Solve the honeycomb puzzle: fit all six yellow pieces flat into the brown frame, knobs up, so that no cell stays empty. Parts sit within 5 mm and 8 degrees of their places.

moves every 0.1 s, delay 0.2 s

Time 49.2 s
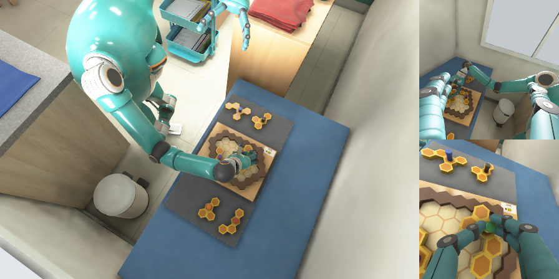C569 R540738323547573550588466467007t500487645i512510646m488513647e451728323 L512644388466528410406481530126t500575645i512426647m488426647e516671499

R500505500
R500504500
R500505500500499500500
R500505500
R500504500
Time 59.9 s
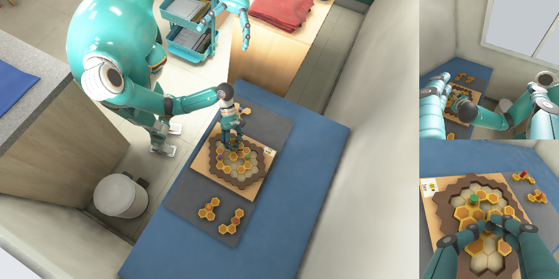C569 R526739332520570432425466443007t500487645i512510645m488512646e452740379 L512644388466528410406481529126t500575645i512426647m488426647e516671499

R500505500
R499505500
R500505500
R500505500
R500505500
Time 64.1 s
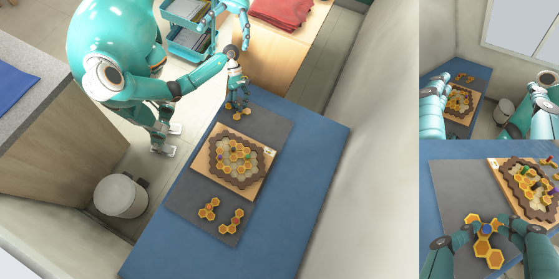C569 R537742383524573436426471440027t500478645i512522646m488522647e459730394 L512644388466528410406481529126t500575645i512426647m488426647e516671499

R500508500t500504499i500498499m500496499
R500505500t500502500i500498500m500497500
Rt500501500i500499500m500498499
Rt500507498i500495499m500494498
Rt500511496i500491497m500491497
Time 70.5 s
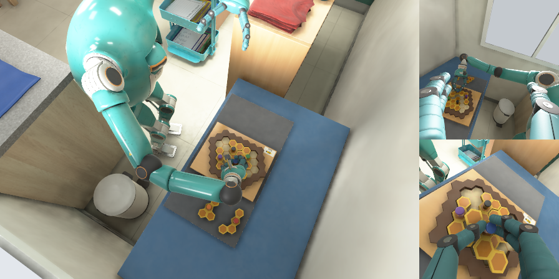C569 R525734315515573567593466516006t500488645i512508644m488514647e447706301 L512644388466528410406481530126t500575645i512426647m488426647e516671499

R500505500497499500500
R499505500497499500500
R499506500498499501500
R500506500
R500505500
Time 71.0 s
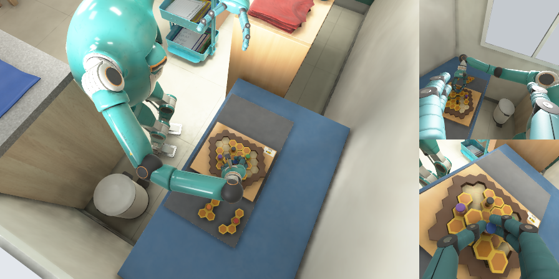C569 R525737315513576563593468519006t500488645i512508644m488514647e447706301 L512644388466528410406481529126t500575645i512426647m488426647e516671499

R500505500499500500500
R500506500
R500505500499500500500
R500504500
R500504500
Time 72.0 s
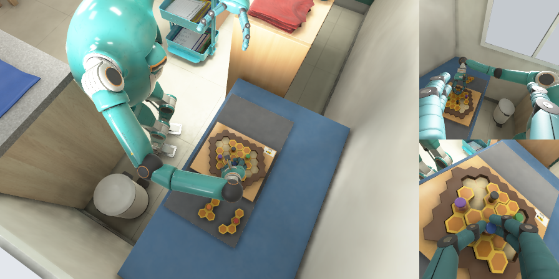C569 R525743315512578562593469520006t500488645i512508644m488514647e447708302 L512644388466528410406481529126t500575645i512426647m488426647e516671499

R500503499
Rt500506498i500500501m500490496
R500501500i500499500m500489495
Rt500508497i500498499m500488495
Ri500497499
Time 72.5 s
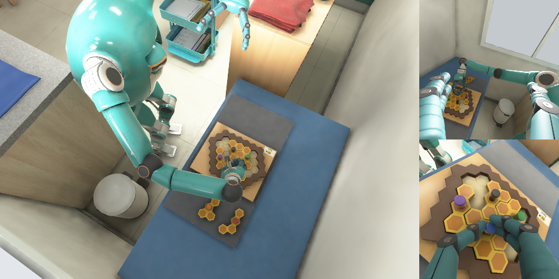C569 R525744315512578562593469520008t500487645i512509645m488515647e447708303 L512644388466528410406481529126t500575645i512426647m488426647e516671499

Rt500504499i500499500m500495499
Rt500499500i500501500m500501500
R500500500t500498500i500503500m500502500
Rt500497500i500504500m500503500
Rt500496500i500505501m500504500
Rt500492500i500509501m500507500
Ri500509501m500505499
Ri500507501m500503500
Ri500504501
R500499500
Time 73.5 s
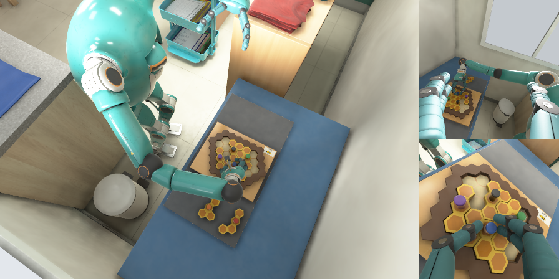C569 R525744315512578562593469520022t500480645i512517645m488521647e447708303 L512644388466528410406481530126t500575645i512426647m488426647e516671499

R500496500
R500493499
R499490498
R496489493500503501500
R491490486500507501500
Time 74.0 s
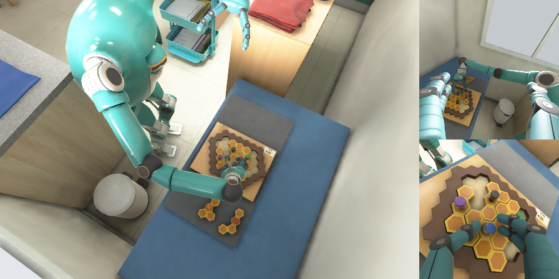C569 R525743315512578562593469520026t500478645i512521646m488522647e447707302 L512644388466528410406481530126t500575645i512426647m488426647e516671499

R485492478501511500500
R480495470502515500500
R477498464502517501500
R476499462502518501500
R476500462502519500500
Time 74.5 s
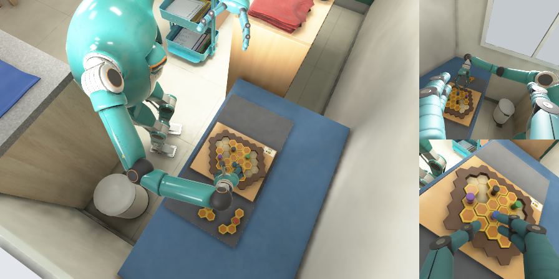C569 R518738305522577560595470505026t500478645i512521646m488522647e437707298 L512644388466528410406481530126t500575645i512426647m488426647e516671499

R475501462502519500500
R475502463502518500500
R477503464502518500500
R480504468501516500500
R483503474501512500500
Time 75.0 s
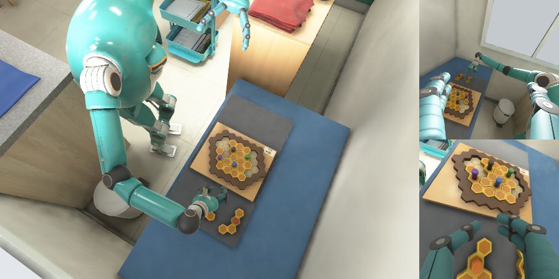C569 R504738283543575551590471467026t500478645i512521646m488522647e415707293 L512644388466528410406481530126t500575645i512426647m488426647e516671499

R489502483501508500500
R495502491500505500500
R498502497
hold
hold
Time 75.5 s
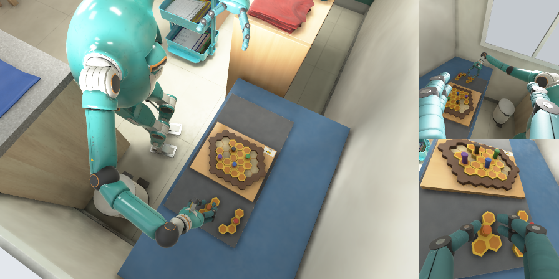C569 R498739272551574544583471451026t500478645i512521646m488522647e409707293 L512644388466528410406481529126t500575645i512426647m488426647e516671499

R501505501
R502511501501500501500
R502514500
R501514500500500500500t500503500i500497500m500496500
R500512501t500511500i500490500m500489500
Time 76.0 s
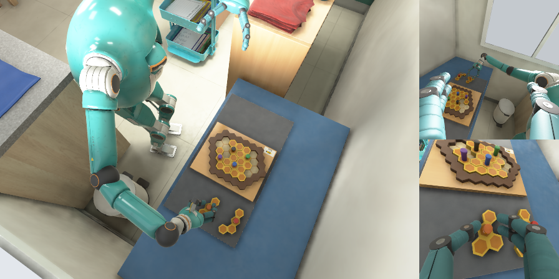C569 R498742273551574544583472451026t500478645i512521646m488522647e410708293 L512644388466528410406481529126t500575645i512426647m488426647e516671499

R500508500t500503499i500498499m500497499
R500504500t500501500i500498500m500497499
Rt500499500i500496500
Rt500498501i500497501m500501501
Ri500496500
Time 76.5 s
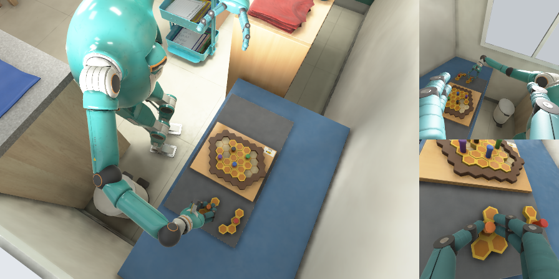C569 R498747273551574544583472451016t500483645i512516646m488516646e410710294 L512644388466528410406481529126t500575645i512426647m488426647e516671499

Rt500502499i500499499m500498499
Rt500508497i500495498m500493498
Rt500503500i500498500m500496500
Rt500498501i500502501m500501501
Rt500501500i500499500m500498499
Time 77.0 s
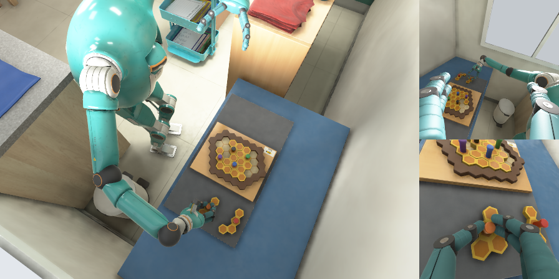C569 R498747273551574544583472451010t500485644i512511645m488514646e410710294 L512644388466528410406481529126t500575645i512426647m488426647e516671499

Rt500508497i500495498m500494497
Rt500512496i500492497m500491497
Rt500506497i500498498m500495498
Rt500496500i500508501m500502500
Rt500491501i500514502m500507500
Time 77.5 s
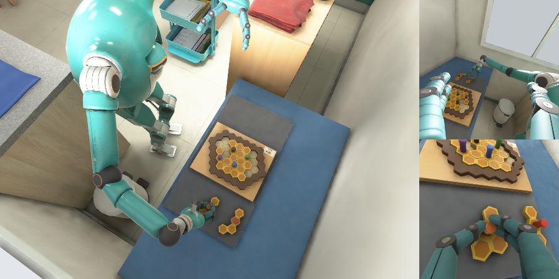C569 R498747273551574544583472451006t500487644i512507645m488514646e410710294 L512644388466528410406481529126t500575645i512426647m488426647e516671499

Rt500490502i500514503m500507501
Ri500508501
hold
Rt500499500m500501500
hold
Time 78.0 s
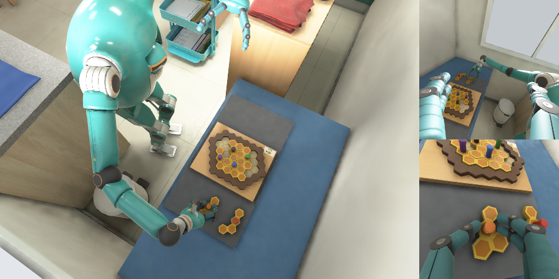C569 R498747273551574544583472451027t500477646i512521646m488521647e410710294 L512644388466528410406481529126t500575645i512426647m488426647e516671499

R500496500
R500491500
R500486500
R500484500
R500486500
R500489500
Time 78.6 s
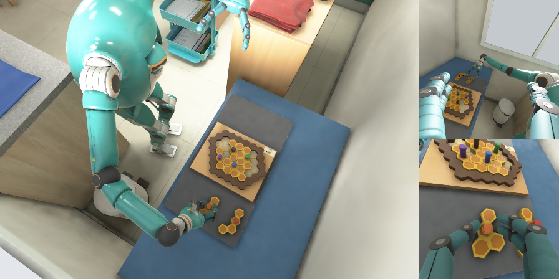C569 R498742273551574544583472451027t500477645i512522646m488522647e410709294 L512644388466528410406481530126t500575645i512426647m488426647e516671499

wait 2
R500500500
hold
R500501500
R500506500
R500511500
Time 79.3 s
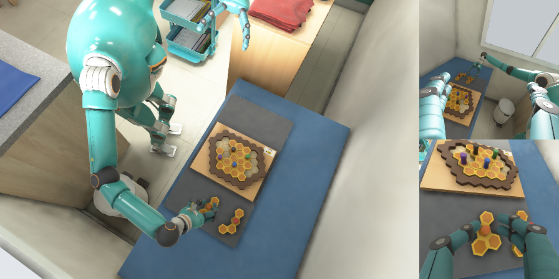C569 R498739273551574544583472451027t500477645i512522646m488522647e410707293 L512644388466528410406481529126t500575645i512426647m488426647e516671499

R499514500
R499515500500501499500t500504500i500496500m500495500
R500514500t500511500i500489500m500489500
R500510500500500500500t500504499i500498499m500497499
Rt500502500i500498500m500497500
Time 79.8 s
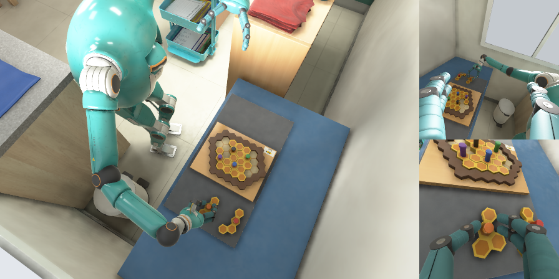C569 R498745273552573544582471450023t500479645i512520646m488519647e409710294 L512644388466528410406481529126t500575645i512426647m488426647e516671499

Rt500501500i500499500m500498500
Rt500506499i500495500m500494499
Rt500510496i500492498m500491497
hold
Rt500508497i500495498m500492497
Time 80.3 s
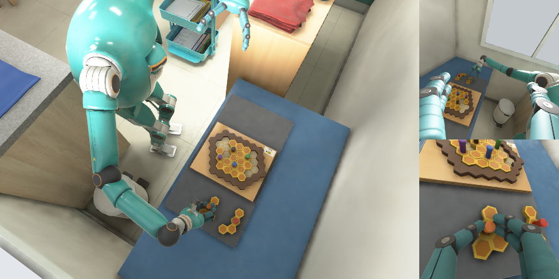C569 R498747273552574544582471451010t500486645i512512646m488514647e410711294 L512644388466528410406481529126t500575645i512426647m488426647e516671499

Rt500506498m500491497
Ri500498499
hold
Ri500499500
hold
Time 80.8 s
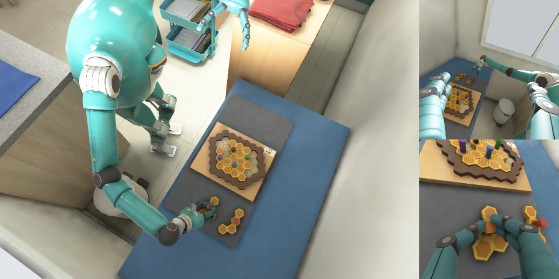C569 R498747273552574544582471451007t500487644i512509645m488514647e410711294 L512644388466528410406481529126t500575645i512426647m488426647e516671499

Re503505503
Re508512507
Re512516510
Re513515510
R500496500
R500491500
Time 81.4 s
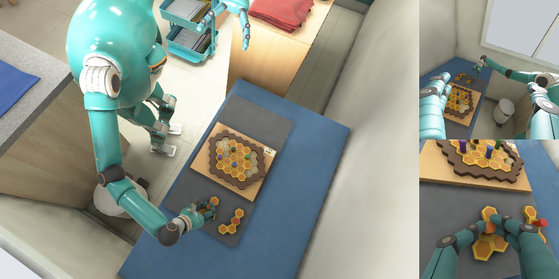C569 R498747273552573544582471451007t500487644i512509645m488514647e413715297 L512644388466528410406481529126t500575645i512426647m488426647e516671499

R500484501500501500500
R501478502500502500500
R501476505500505500500
R502476509500509500500
R503481513500513500500
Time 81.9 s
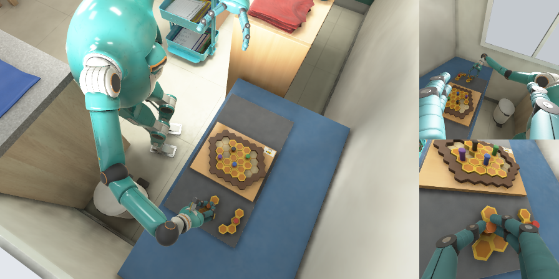C569 R498739273553574542581471449007t500487644i512509645m488514647e413715297 L512644388466528410406481530126t500575645i512426647m488426647e516671499

R504486516500517499500
R505492519500518499500
R505497519500518499500
R505500518500519499500
R505501519500519499500
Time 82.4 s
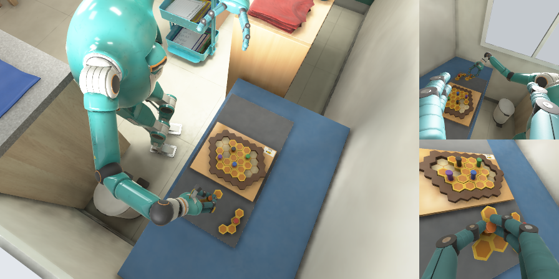C569 R501731281563574525563470428007t500487644i512509645m488514647e405722302 L512644388466528410406481530126t500575645i512426647m488426647e516671499

R505500519500519500500
R505500519500519500500
R505500519499518499500
R506500519499518500500
R506500519500519500500t500506498i500498499m500490496
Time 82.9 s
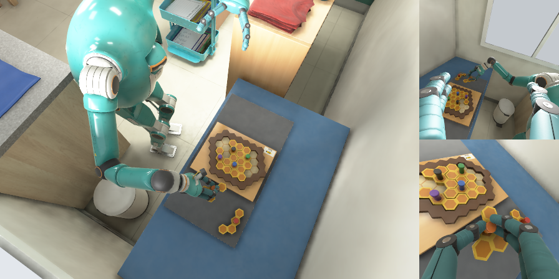C569 R503731290568573502536470412007t500487644i512509645m488514647e402728308 L512644388466528410406481530126t500575645i512426647m488426647e516671499

R506500520500519500500
R506500519500519500500
R506500519499519500500t500507498
R506500519499519500500t500506498
R506500519499519500500
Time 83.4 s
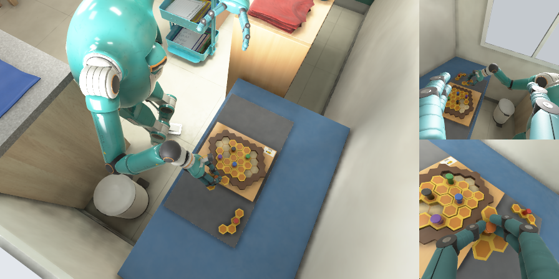C569 R507731301564573475499468405007t500487644i512509645m488513647e411736316 L512644388466528410406481529126t500575645i512426647m488426647e516671499

R506500519500519501500
R507500519500518501500
R507500518499518500500t500507497i500498499m500489496
R506500518499519500500t500506498i500499500m500490497e533506526
R507500518499519501500m500490496e537514552
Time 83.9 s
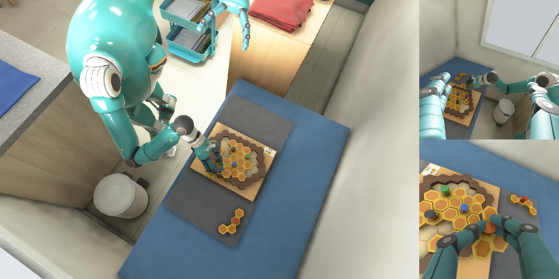C569 R510731311551572453466467412007t500487645i512509645m488513647e428739325 L512644388466528410406481529126t500575645i512426647m488426647e516671499

R507500519500519501500e536515572
R506500519500519501500t500508497i500498499e531508570
R506501518499519501500t500509496i500497498m500489495e526500559
R506501518498519501500t500510496i500496498m500488495e523495549
R507500518499519501500t500508497i500498500m500489496e521490543
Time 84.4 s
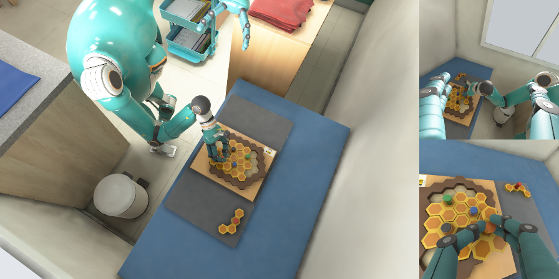C569 R513731319533572439440467427007t500487645i512509645m488513647e443744350 L512644388466528410406481530126t500575645i512426647m488426647e516671499

R507501518499519501500t500506498i500500501m500490497e520488541
R506502518499519501500m500490496e518486540
R506504518499519501500e517484536
R507503517499518501500e517482530
R506503514500515501500e514485520
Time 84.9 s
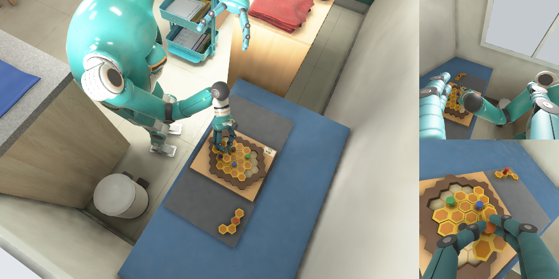C569 R517732330505572431417465457007t500487645i512508645m488513647e457737378 L512644388466528410406481529126t500575645i512426647m488426647e516671499

R504503511500512500500e511488513
R502502507500507500500e506492508
R501502504500503500500
hold
R500500500500501500500
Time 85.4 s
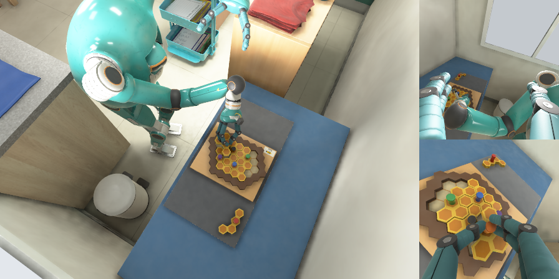C569 R519733336489571431410464477007t500487645i512508645m488513647e462731385 L512644388466528410406481529126t500575645i512426647m488426647e516671499

hold
hold
hold
R500502500499499500500
R500505500499498499500
R500506501499498499500
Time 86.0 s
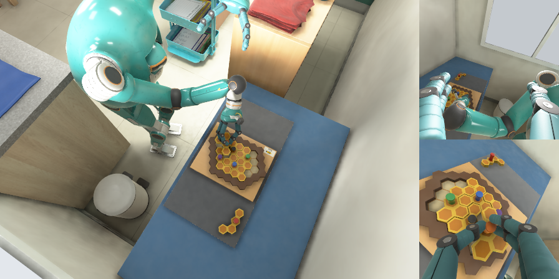C569 R519733336488571431409464478007t500487645i512508645m488513647e462731385 L512644388466528410406481529126t500575645i512426647m488426647e516671499

R500506501499499498500
R501506500499499498500
R500506500499499499500
R500505500499499499500
R500505500499499499500
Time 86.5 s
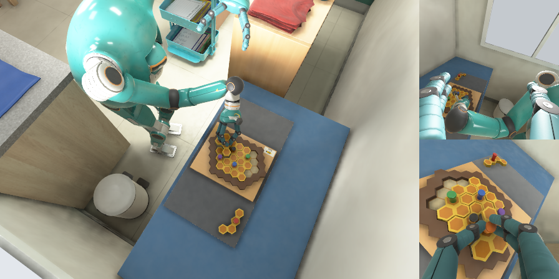C569 R519736336492570429409465476007t500487645i512508645m488513647e459733386 L512644388466528410406481530126t500575645i512426647m488426647e516671499

R500506500
R500506500
R500505500499499500500
R500504500
R500504500
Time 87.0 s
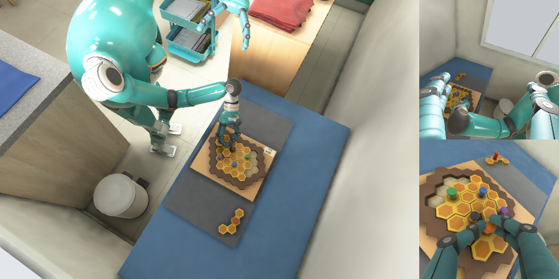C569 R519740336493569428409466476007t500487645i512508645m488513647e457735386 L512644388466528410406481529126t500575645i512426647m488426647e516671499

R500505500
R500505500
R500505500
R500505500
R500505500
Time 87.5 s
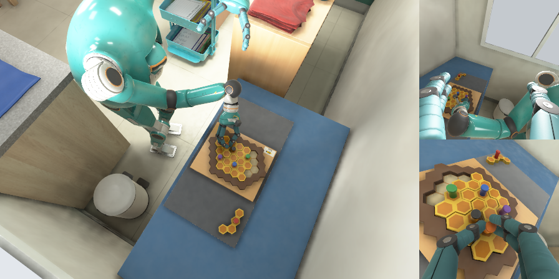C569 R519742336494569427409466475007t500487645i512508645m488513647e456735386 L512644388466528410406481529126t500575645i512426647m488426647e516671499

R500504500
hold
Rt500507497i500499499
Rt500509496i500497498m500488495
Rt500510496m500487495
Rt500506498i500498499m500492497
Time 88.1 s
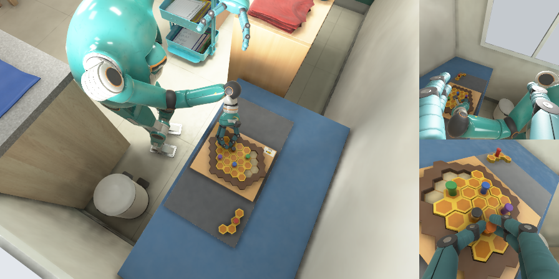C569 R519744336494568427409466475006t500488645i512508644m488513646e455736386 L512644388466528410406481529126t500575645i512426647m488426647e516671499

R499500500t500501500i500500501m500499500
Rt500498500i500501500m500501500
Rt500497500i500503500m500502500
Rt500496500i500504500m500503500
R500500500t500494500i500509501m500506500
Rt500494500i500512501m500506499
Rt500495500i500509501m500504499
Ri500505501m500502500
R500499500
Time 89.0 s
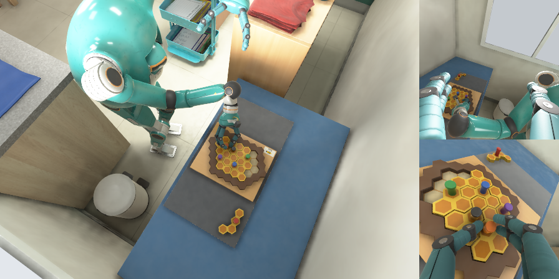C569 R519744336494569427409466475022t500480645i512519646m488520646e455736386 L512644388466528410406481530126t500575645i512426647m488426647e516671499

R500496500
R500492500
R500488500
R501486496500499500500
R501486487500497499500
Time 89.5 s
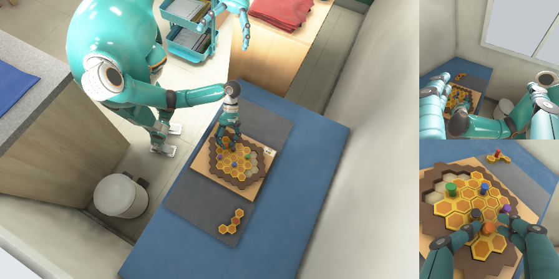C569 R519742336494569427409466475027t500478645i512522646m488521647e456735386 L512644388466528410406481529126t500575645i512426647m488426647e516671499

R501487475499493499500
R502490461498489499500
R503494451498486499500
R503498447498485499500e493511466
R503499447498485499500e491510464
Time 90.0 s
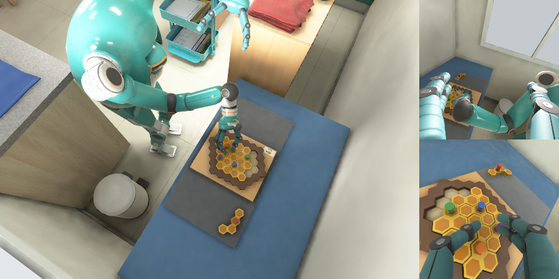C569 R520735323504567426413466464027t500478645i512522646m488521647e456738378 L512644388466528410406481530126t500575645i512426647m488426647e516671499

R503500447498485499500e490509465
R503501447498485498500e488507465
R503504447498485498500e486506464
R503505447498485498500e485504463
R503508447499485498500e484502462
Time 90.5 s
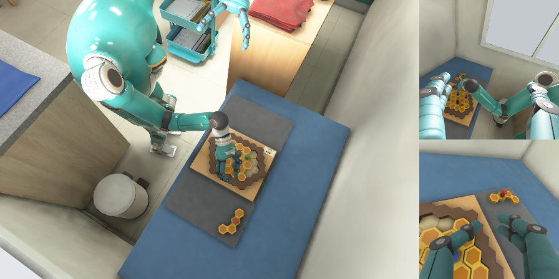C569 R522735296524565428424466444027t500478645i512522646m488521647e452741362 L512644388466528410406481529126t500575645i512426647m488426647e516671499

R503509448499485498500e484500462
R503508449499485497500e485497462
R502507457499488498500e487496468
R501504473499492498500
R501504487500496499500
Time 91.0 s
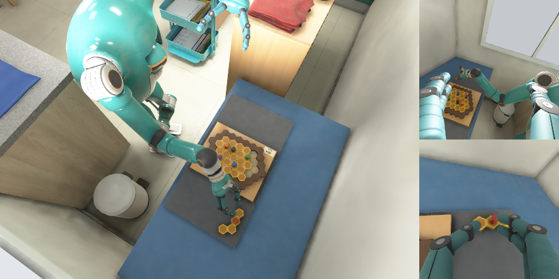C569 R523738268546562436442467426027t500478645i512522646m488521647e444741341 L512644388466528410406481529126t500575645i512426647m488426647e516671499

R500502495
hold
R500501500
hold
R501501500
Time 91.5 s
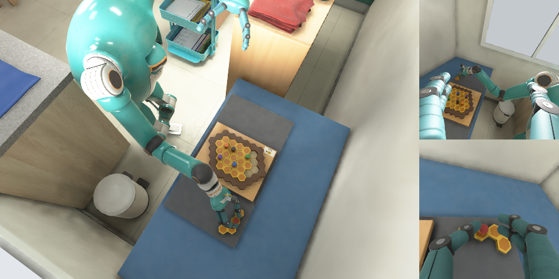C569 R524739260551561439447467422027t500478645i512522646m488521647e441740335 L512644388466528410406481529126t500575645i512426647m488426647e516671499

R502503501
R504506501499499500500
R504509501
R503511500
R502512500
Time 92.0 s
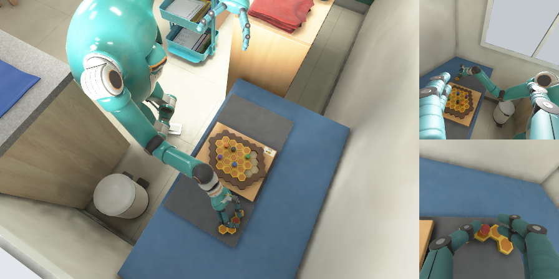C569 R525741260552560439447466422027t500478645i512522646m488521647e441740336 L512644388466528410406481529126t500575645i512426647m488426647e516671499

R501511501500500501500t500506500i500494500m500493500
R500508501t500504500i500497500m500498500
R500505500t500504499i500497499m500496499
Rt500504500i500496500m500495500
hold
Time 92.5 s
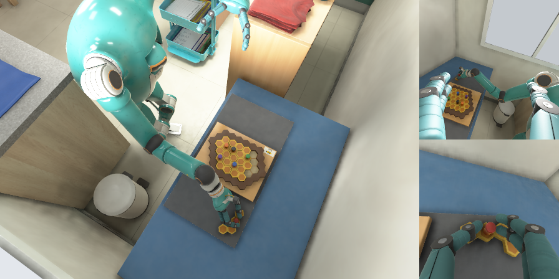C569 R526746260551561439448466422020t500481645i512519646m488518647e441741337 L512644388466528410406481529126t500575645i512426647m488426647e516671499

Rt500503501
Rt500504501i500496501m500495500
Rt500499500i500496500m500500499
Rt500503498i500498499m500496498
Rt500506497i500497498m500494498
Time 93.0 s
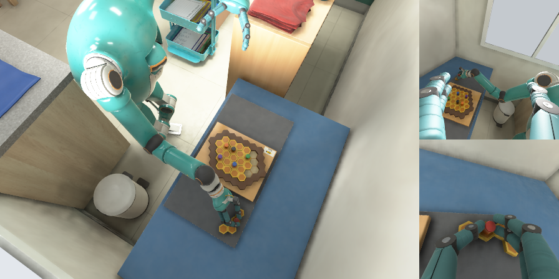C569 R526747260551561439448466422012t500485646i512514647m488514647e440741337 L512644388466528410406481530126t500575645i512426647m488426647e516671499

Rt500509497i500496498m500493498
Rt500508497m500493498
Rt500508497i500497499m500491497
R500498500
R500493500
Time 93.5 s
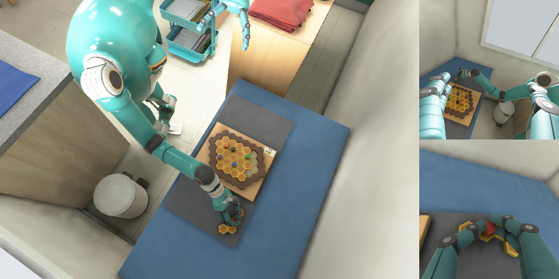C569 R526747260551561439448466422007t500488645i512510645m488514647e440741337 L512644388466528410406481529126t500575645i512426647m488426647e516671499

R500486501m500490497
R501478503500499500500
R504473509500498500500
R508470520500495500500
R511473531500492500500
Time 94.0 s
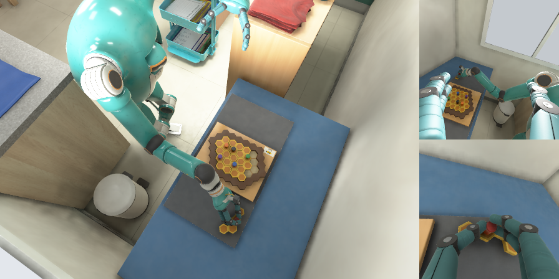C569 R526739261552561440448466421006t500488645i512509645m488514647e443739336 L512644388466528410406481530126t500575645i512426647m488426647e516671499

R515480541499490501500e505500506
R517488546499489501500
R518494548499488501500
R518498549499487500500
R518500549499487500500
